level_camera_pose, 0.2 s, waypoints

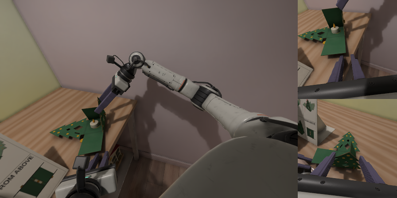R -221 333 378, -68 67 -28, -25 14 96, 78. L -177 433 195, -20 62 76, 97 0 26, 23. Base. Camera 453, 0 62 78, 100 0 0
R445583344432567472475514596078 L456608299480562576597500526023 B500500500

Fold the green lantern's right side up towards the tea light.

R445583344432568473475514596073 L455607302
